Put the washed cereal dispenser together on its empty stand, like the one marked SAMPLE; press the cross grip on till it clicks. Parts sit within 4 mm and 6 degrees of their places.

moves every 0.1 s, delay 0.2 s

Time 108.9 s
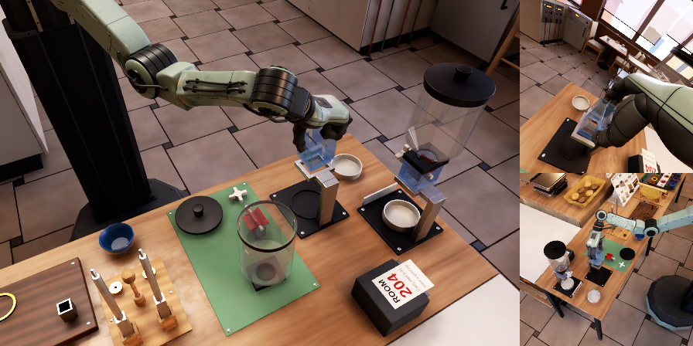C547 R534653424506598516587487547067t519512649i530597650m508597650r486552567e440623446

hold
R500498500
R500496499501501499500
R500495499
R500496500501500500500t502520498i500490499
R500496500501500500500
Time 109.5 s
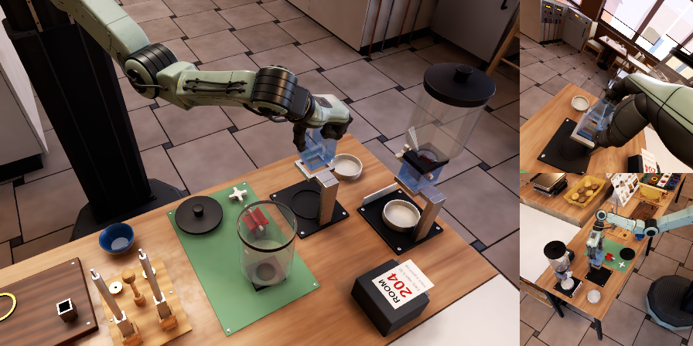C547 R534652424507598517588486546067t519512649i530597650m508597650r486552567e440623446

hold
hold
hold
R500504500
R500508501500499500500
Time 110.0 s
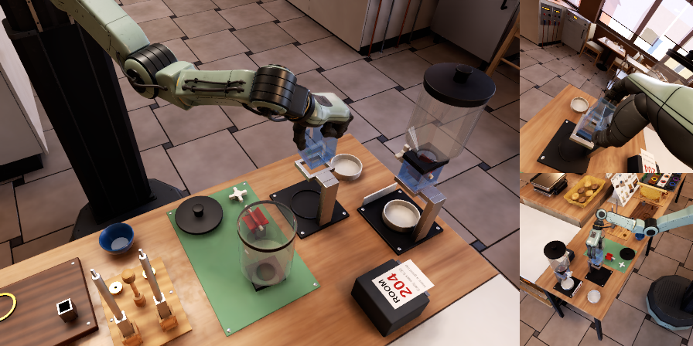C547 R534652424507598518588486546067t520511649i531597650m508597650r486552567e440623446

R500508501
R500505500
R499503499
R499501499
R499500498
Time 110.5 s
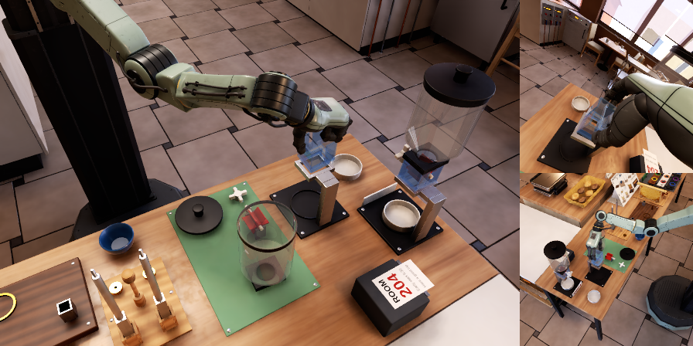C547 R534655424506598518587486547067t520511649i531597650m508597650r486552567e440623446

R499500498
R499500499499500500500
R500501500497500501500
R501502503495500502500
R502503506493500503500
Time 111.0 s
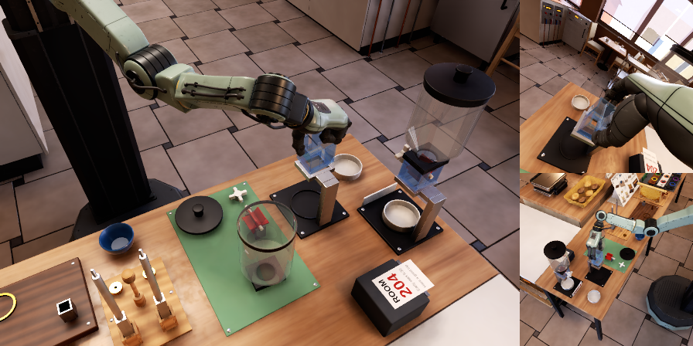C547 R534655423506599516587487547067t520512649i531597650m508597650r486552567e440624446

R502504507492500503500
R502505507493500503500
R502506506494500503500
R502505505496500502500
R501505503498500501500
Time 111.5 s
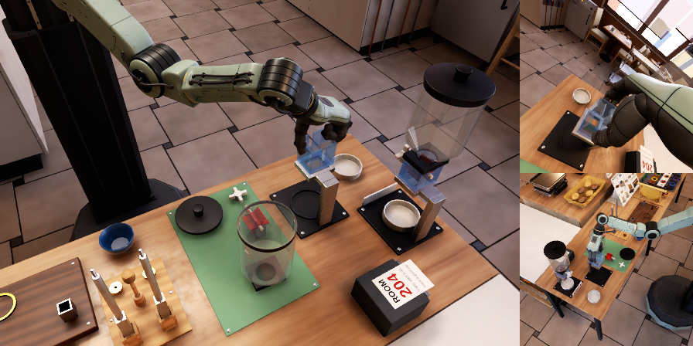C547 R535658426501600504588498548067t520512649i531597650m508597650r486552567e442626451

R500505501
hold
hold
hold
R500501500t500510500i500495500m499495499
Rt500501500i500500501m500499500
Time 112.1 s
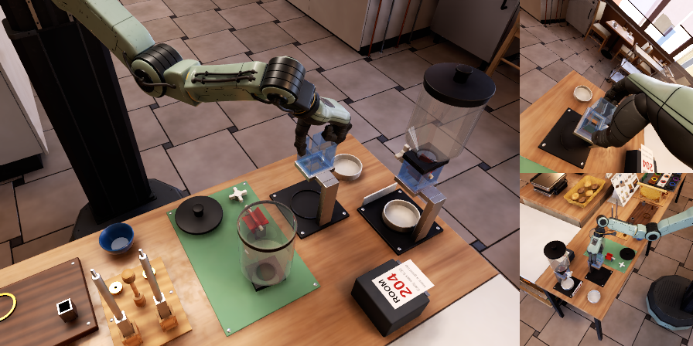C547 R535660427500600502588499548068t520511649i531598650m508598650r486552567e442627452

Rt500499500i500501500m500501500
hold
R500495500t500499500i500501499m500501500
R500487500i500501500m500501500
R500477500t500496500i500505500m500506500r500500501
R500471500t500493500i500509500m500509500r500498505
R500475500t500495500r500496508
R500483500t500499500r500497508
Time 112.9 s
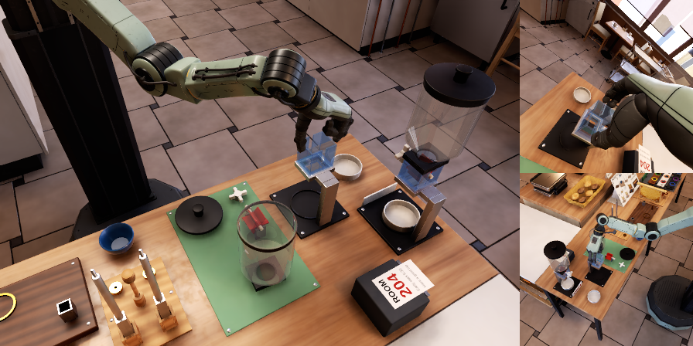C547 R535653427500600502588499548076t520507649i531602650m508602650r486552568e443624451

R500492500r500499506
Rr500500505
hold
hold
hold
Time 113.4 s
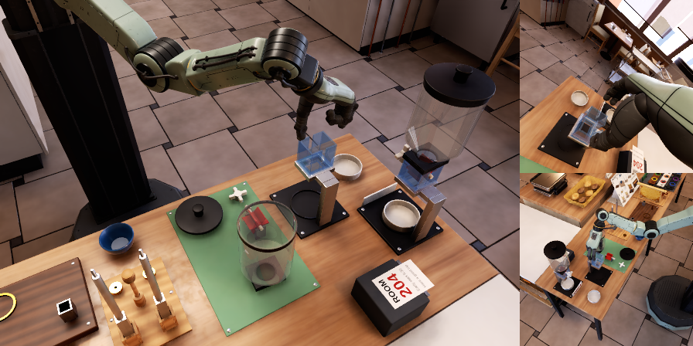C547 R535647427500600502588499548084t520504649i531608650m508608650r486549579e444622451

Rt499498500i498503501m499494499
Rt500493501i495508501m498474489
Rt500487500i493511500m499450464
Rt500486498i492512498m500454447
Rt500490498i493509498m502475454
hold
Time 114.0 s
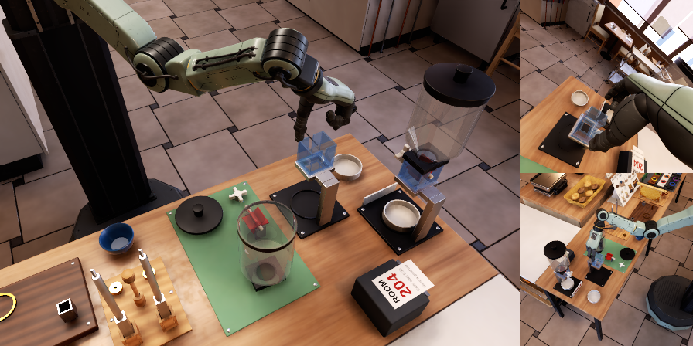C547 R535647427500600502588499548079t520494649i525618650m506566626r486549579e444622450

hold
hold
R495496497501500498500t500502501i500498501
R488494493502501495500t500505501i500495501
R476497486504502492500t500508501i500492501
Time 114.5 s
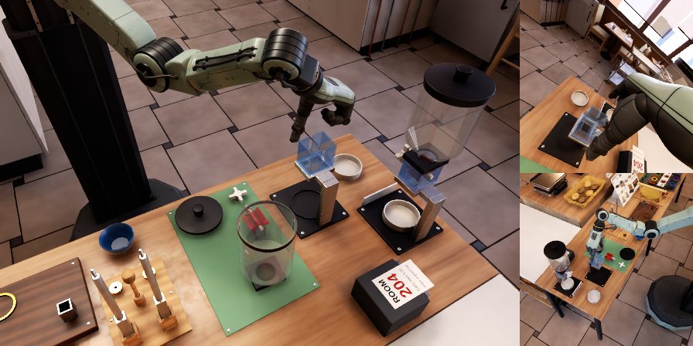C547 R535647427500600502588499548082t520487647i520623649m508553590r486549579e443622450

R465503481505502489500t500511501i500490500
R459514478505503487500t500510501i500490500
R458525478505504488500t500507500i500490500
R461533479505503489500t500504499i500490500
R464537481503503491500t500503498i500490500
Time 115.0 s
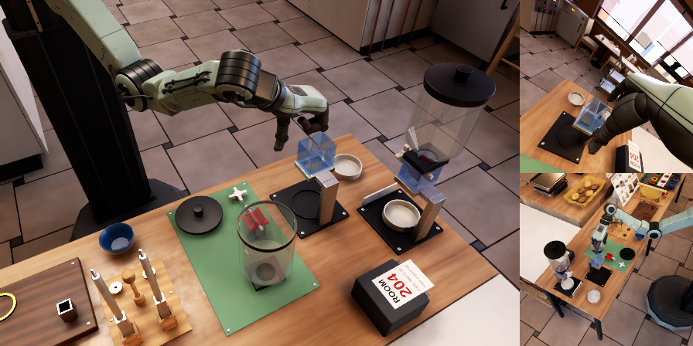C547 R519649418520598509588479543061t520501651i520609650m508553590r486549579e424640447

R466539483501504493500t500506499i500490500
R468541484500504494500t500509500i500489500
R470543485499503496500t500510500i500489500
R473544487498503498500t500511500i500489500
R479544490497503499500t500511500i501489500
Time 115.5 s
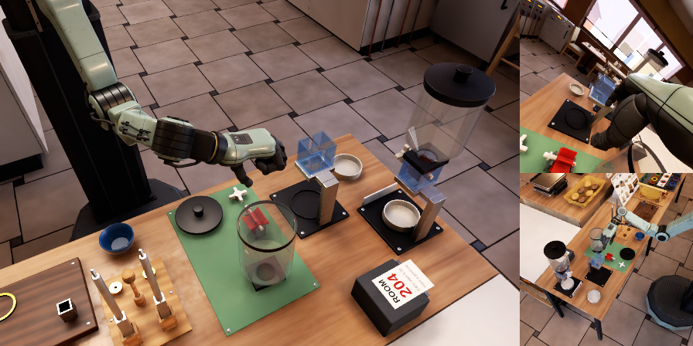C547 R500670408536593510586463536044t520509649i520593650m508553590r486549579e405654452

R485542493497502499500t500511500i501489500
R492532496497502499500t500511500i501489500
R497521498t500510500i500494500
R499510500t500511500i500496500
Rt500511500
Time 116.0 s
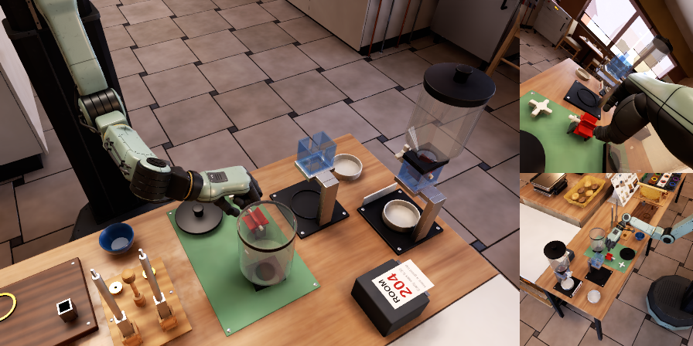C547 R492691403539592504586462534019t520526649i521576650m508552590r486549579e398659457

Rt500501499i501496499m500500499
Rt500505498i501492498m500500497r500500498
R501501500t500502500i500501500m500500499r500500501
R503506501i499503501m500500501r500500501
R505512502t500502501
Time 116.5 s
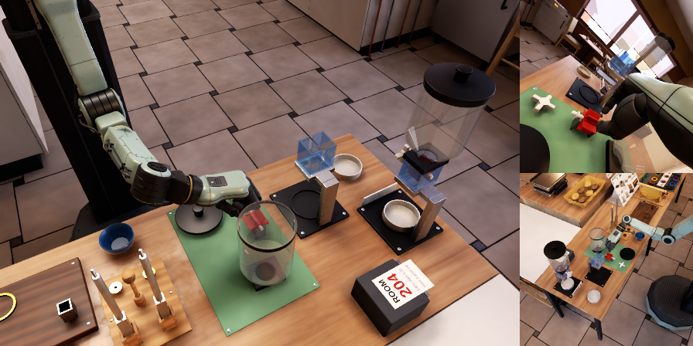C547 R492693403538592504586463534005t520536648i522569649m508553588r486549579e398659457

R506516503t500503499i500496499m500500501r500500499
R506517503t499501500i500498500r500499500
R504512502t500503500i501496500r500499500
R502506501i500497501r500500501
Rt500504500i500495500
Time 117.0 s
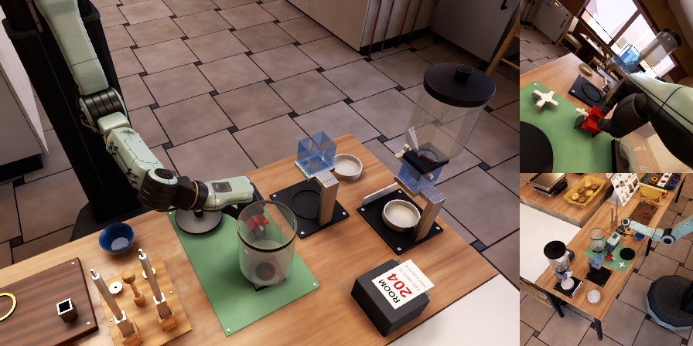C547 R494700405538592504586463534003t519539648i521570650m508553590r486548580e399659458

R500501500t500504500i501495500
R500500500t500504500i501494500
Rt500504500
Rt499500500i500499500
Rt500505498i501494498m500500499r500500498
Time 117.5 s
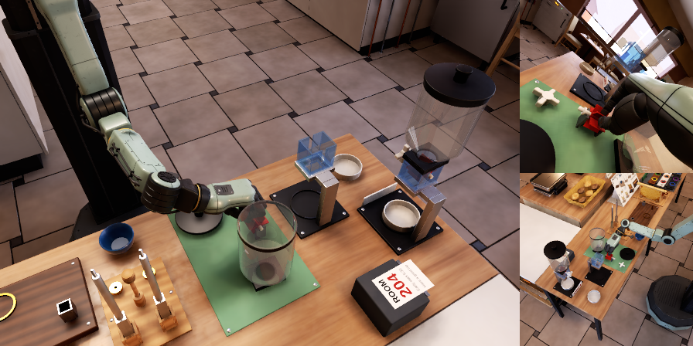C547 R495701405538592504586463534000t520544649i522564651m508553590r486548580e399659458

Rt501511496i502488495m500500496r500500496
R500497500t502515495i503485494
R500492500i502486494m500500496r500500496
R501482500m500500496r500500497
R502472501m500500496r500500497
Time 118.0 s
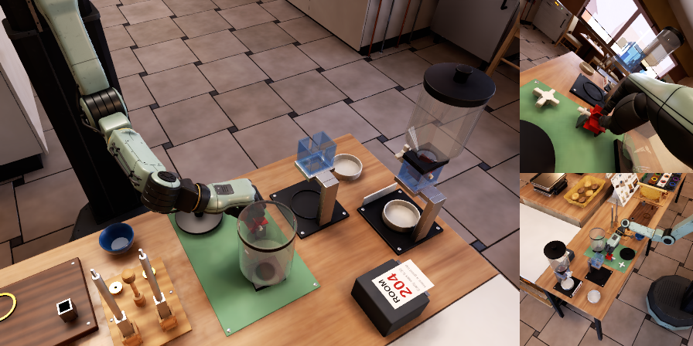C547 R495700405538592504586463534000t520546648i523562650m508553586r486548577e399659458

R504462503499500501500m500500496r500501497
R507455504499500502500
R511453506499500502500m500500496r500501497
R515454508499500503500
R517454509499500503500m500500497r500501497
